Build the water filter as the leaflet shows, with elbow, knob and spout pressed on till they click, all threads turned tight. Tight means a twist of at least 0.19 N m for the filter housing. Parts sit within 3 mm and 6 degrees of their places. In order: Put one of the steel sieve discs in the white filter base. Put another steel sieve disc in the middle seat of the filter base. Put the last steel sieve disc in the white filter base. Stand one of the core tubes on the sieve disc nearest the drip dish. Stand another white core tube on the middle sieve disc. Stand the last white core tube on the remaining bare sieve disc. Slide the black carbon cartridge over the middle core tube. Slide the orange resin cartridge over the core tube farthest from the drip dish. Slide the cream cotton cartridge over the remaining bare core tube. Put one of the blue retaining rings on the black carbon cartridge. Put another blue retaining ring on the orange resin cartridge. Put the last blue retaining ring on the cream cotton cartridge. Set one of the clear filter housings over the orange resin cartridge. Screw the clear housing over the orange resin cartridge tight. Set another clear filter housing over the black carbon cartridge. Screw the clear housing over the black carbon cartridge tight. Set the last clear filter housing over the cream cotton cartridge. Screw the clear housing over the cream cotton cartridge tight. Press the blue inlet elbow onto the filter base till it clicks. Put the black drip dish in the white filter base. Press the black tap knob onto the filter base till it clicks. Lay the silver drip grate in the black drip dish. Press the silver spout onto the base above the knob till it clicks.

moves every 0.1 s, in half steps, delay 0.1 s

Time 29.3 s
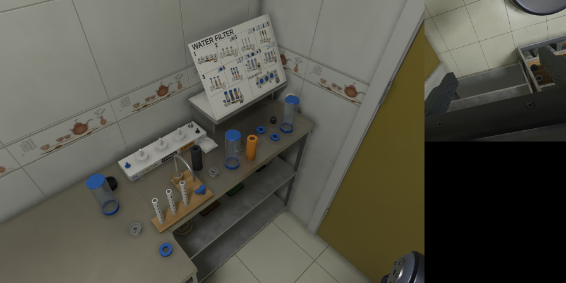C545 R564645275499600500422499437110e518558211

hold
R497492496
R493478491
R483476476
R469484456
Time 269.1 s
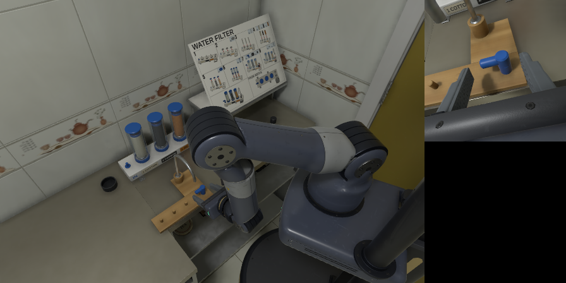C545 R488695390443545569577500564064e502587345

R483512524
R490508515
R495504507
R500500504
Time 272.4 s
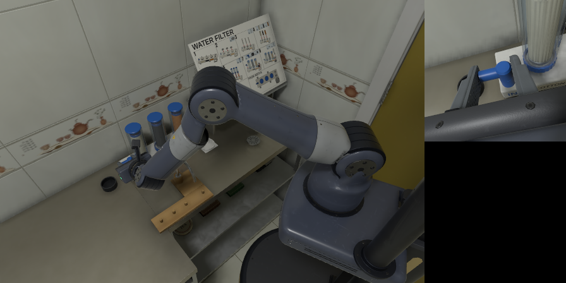C545 R419677415444546569577500563040e501584371

R478528532
R494524513500500500500
R502518504
R504510500
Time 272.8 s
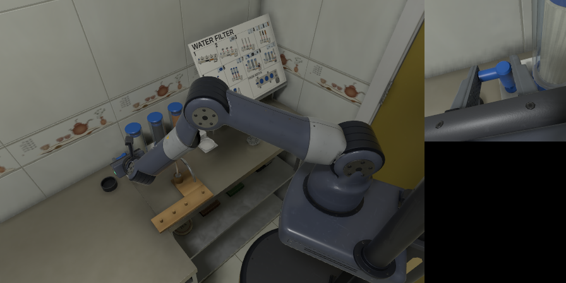C545 R414682420444546569578500563040e499590373

R504504500
R504500500
hold
hold
R500502504
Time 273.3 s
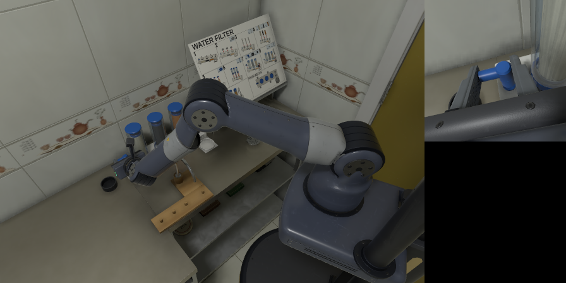C545 R414684420444546569578500563040e499591373

R495506507
R495506509
R495504507
R498506504
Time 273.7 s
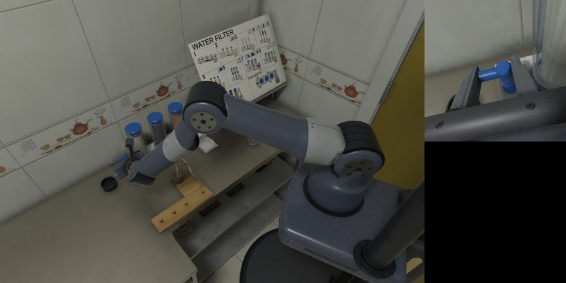C545 R413685422444546569578500563040e499592374

R502512500
R504520500
R504524500
R502526502
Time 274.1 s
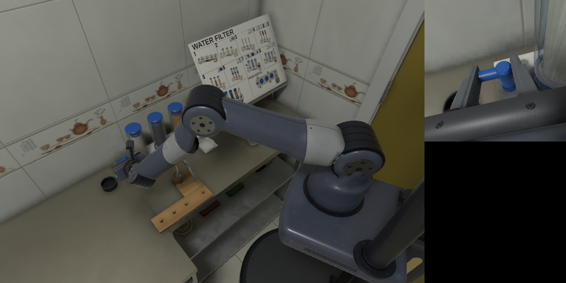C545 R413689422444546569577500563040e497596374

R502524500
R504532500
R504540500
R504542502
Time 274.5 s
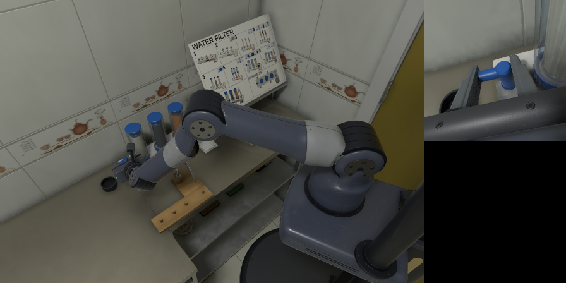C545 R413690422443543571578499563040e497599374

hold
hold
R504524500
R504510500
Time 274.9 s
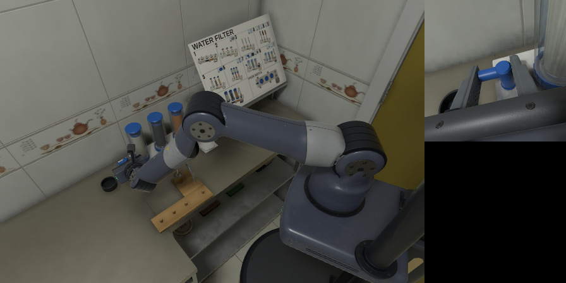C545 R413690422443543570578500563040e497599374

R504502500
R504496500
hold
hold
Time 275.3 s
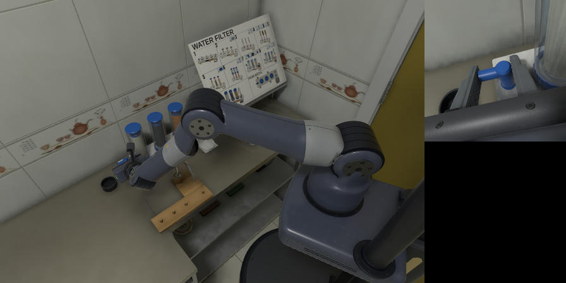C545 R413690422444545569578500563040e497597374

R502494500498500500510
hold
hold
R504500500
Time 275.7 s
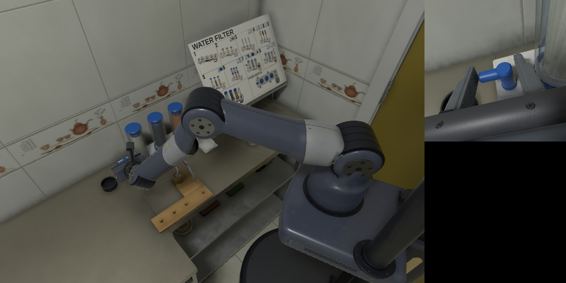C545 R413689422444546569578500563050e497597374

R509496495
R516488484
R521480472500502500500
R524474465498504498500
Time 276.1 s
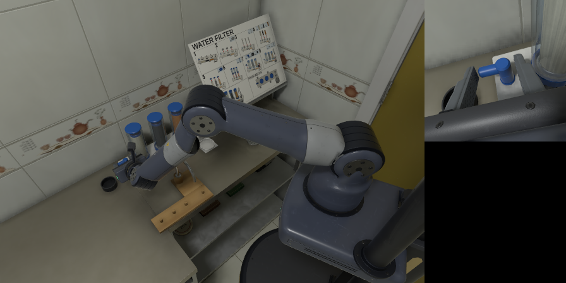C545 R415687419444546569578500563050e498593372

R509478459493508495531
R479486461489514493500
R451496460485518490500
R439506454483520488500
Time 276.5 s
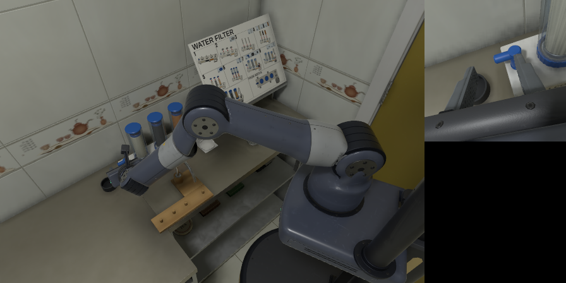C545 R411685410454554570584500555050e498593366

R448516447481518490500
R473528444481516490500
R491532457485514492500
R502534480489510495500
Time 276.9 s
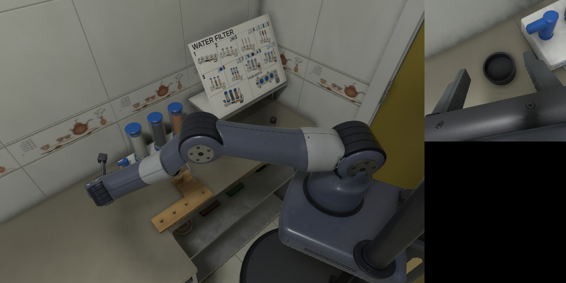C545 R403690398468566567590500544081e495607360

R506526501492508497500
R503514508
R501506506498502500500
hold
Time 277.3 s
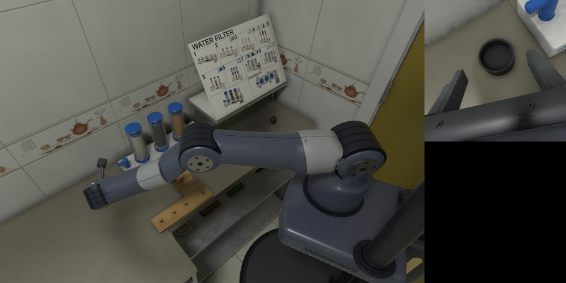C545 R404695399471569566592499540081e494612361

hold
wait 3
R502496500
hold
hold
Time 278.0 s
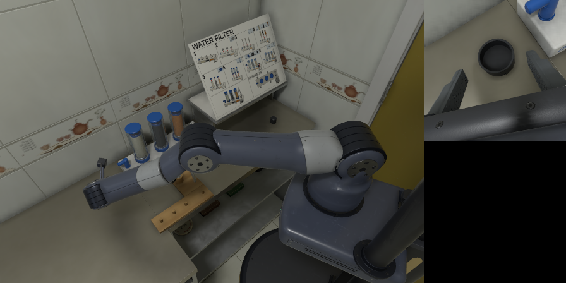C545 R404694399471570566592500540081e494612361

hold
R499506510
R496514520
R493524527
R490526529
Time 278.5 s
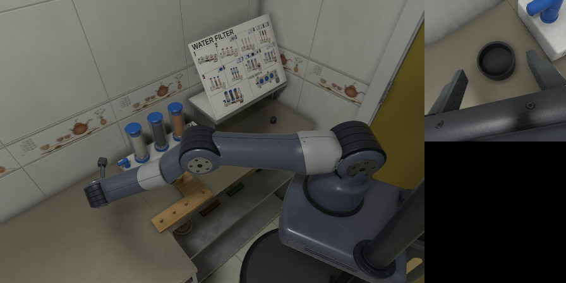C545 R402698402471570566592500540081e494617363

R495522526
R496514516
R499504506
R502500502
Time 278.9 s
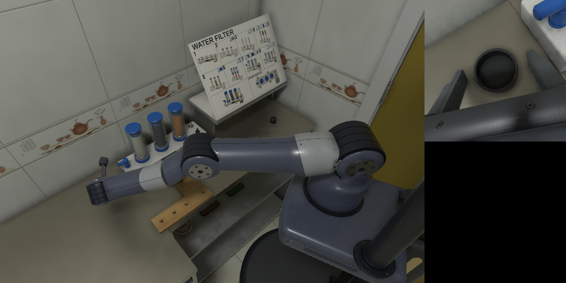C545 R401702406472570566592500540081e494624365

R502498502500500502466
hold
hold
hold
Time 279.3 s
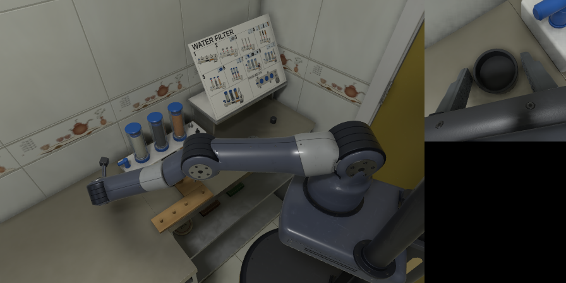C545 R401702406471569566592500540058e494624365

hold
hold
R504494500
R506484499498500500500
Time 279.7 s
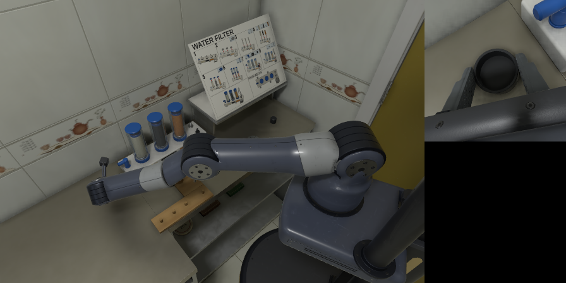C545 R401701406471569566592500540055e494623365

R511470495
R528452489494502497500
R548438486491504495500
R567432494491504495500
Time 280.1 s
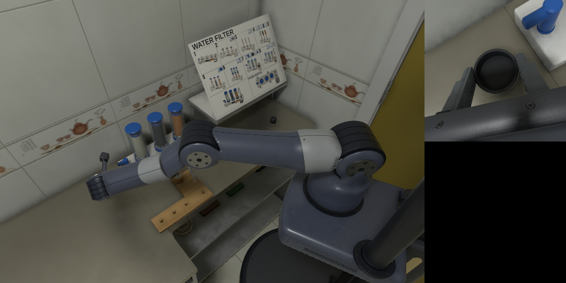C545 R406692404473572563592500539055e495606365

R580434506490504497500
R588438521492504497500
R591444531496504498500
R592448537498504498500
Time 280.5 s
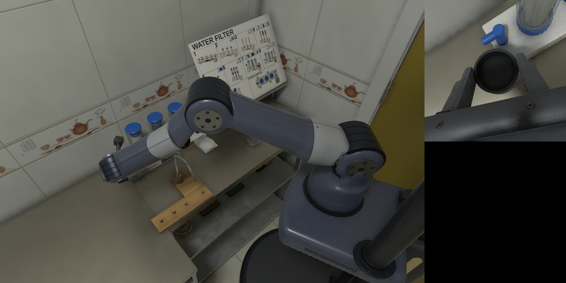C545 R424679407475576560593501537055e503580368

R591452543498502498500
R591456549498498498500
R590460553
R590468553498498500500
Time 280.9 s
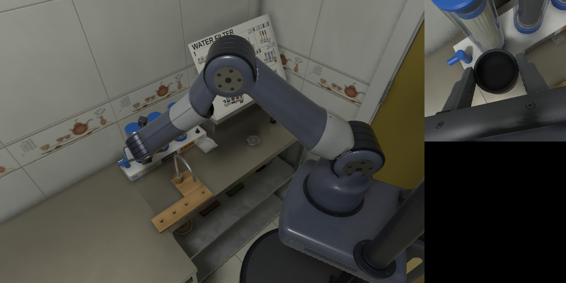C545 R442670416476577559593500537055e512566372

R588478553
R590494557498498498500
R587512559498500498500
R582530556
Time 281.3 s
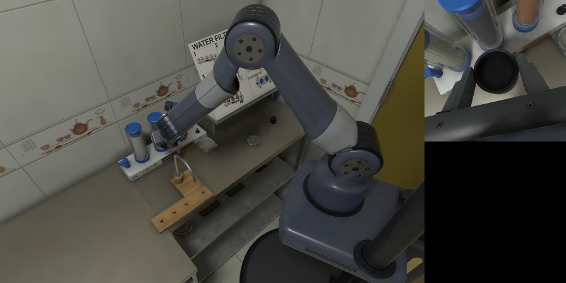C545 R464668430476578558592500539055e524554381

R574544551498502500500
R571558549500502500500
R569566549504502500500
R563566544508500503500
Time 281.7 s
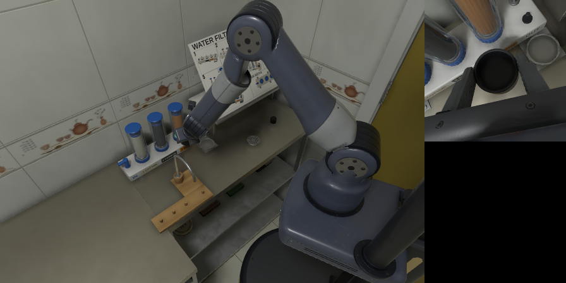C545 R479680441476577559593500537055e524558392

R558564539512498503500
R543550527511496505500
R530536518509496505500
R521524513508498503500
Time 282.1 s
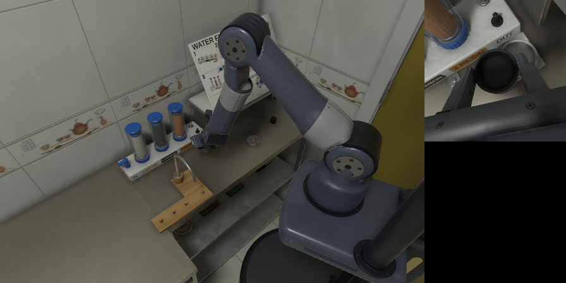C545 R489692447472572564592500540055e520568401

R513514508506500503500
R508506503
R504502500
hold
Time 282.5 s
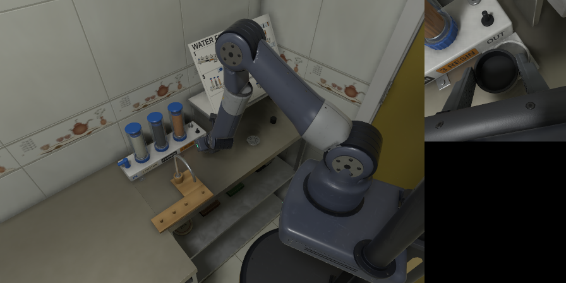C545 R490694448471570565592500540055e519570403

R502498500
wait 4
R502500500
hold
hold
hold
R503502506
R506508517
R507512525502498500500
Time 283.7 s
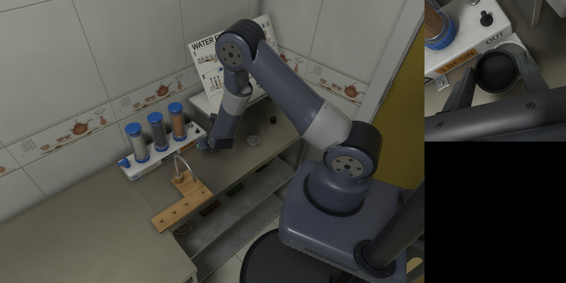C545 R491695449472570566592500540055e519571404

R509510529
R509508525
R506508517
R503508508
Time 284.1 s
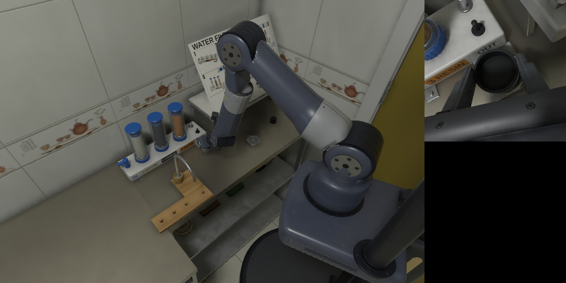C545 R492697455471569566591500540055e520574409

R502510502
R502512500
R502510498
R502504498
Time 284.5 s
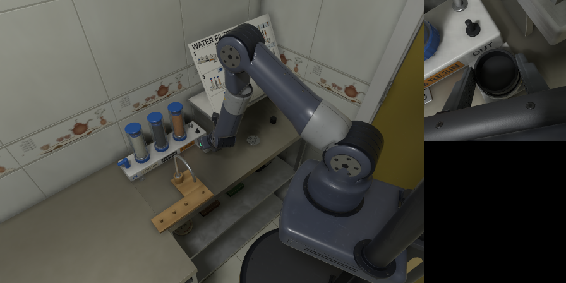C545 R492700456471569566591500540055e520576410

hold
hold
R502498500500500500500
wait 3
R500498500500500500511
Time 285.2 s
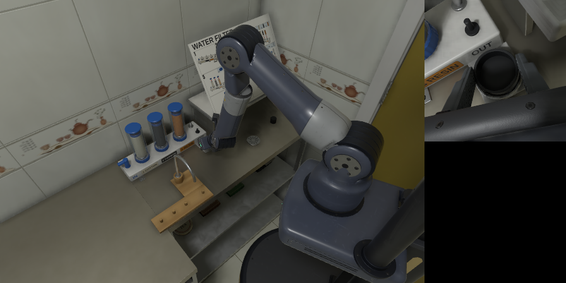C545 R492700456471569566591500540055e520576410

hold
hold
R502500498
R505496495
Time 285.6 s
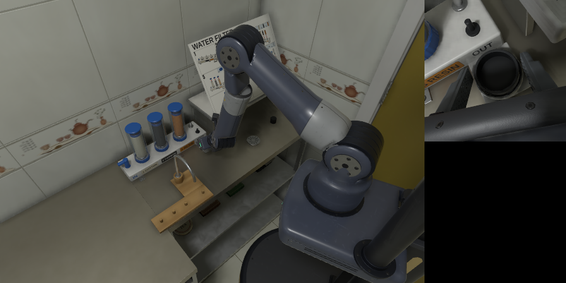C545 R492700456471569566592500540066e520576410

R510486483498500500500
R511474475
R514468469500502500500
R520466472502504500500
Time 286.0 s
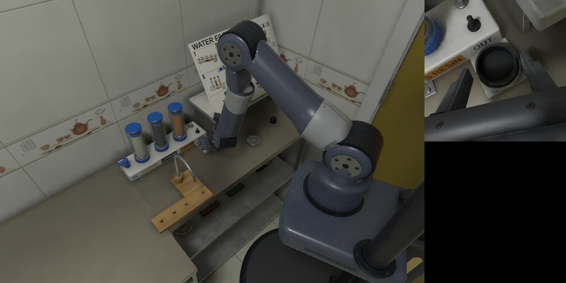C545 R494695451471570566592500540066e521571406

R532464482502510500500
R551464496504518502486
R576476517506526503500
R597488534508530501500
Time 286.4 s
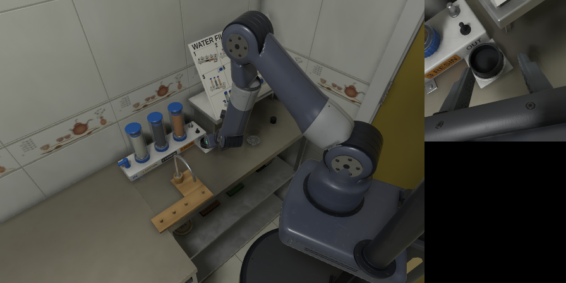C545 R505689450479567571596501528052e524565404

R602496543508528501500
R601502545508528501500
R599506546508530501500
R597506546508530501500
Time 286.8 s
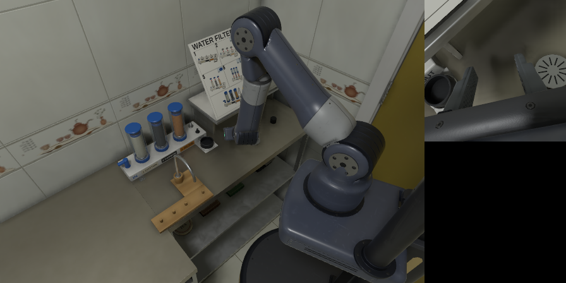C545 R527689460495563577600500506052e530568414

R599508546508530499500
R597510548508528499500
R595514550506528499500
R591516549506528499500
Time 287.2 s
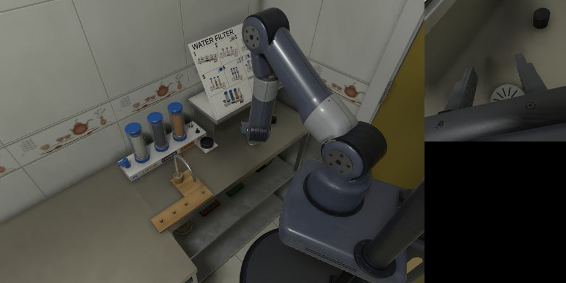C545 R546691469510559580599500487052e536572423

R585518549508528497500
R571520545506524497500
R550518534504518498500
R531514524504512500500
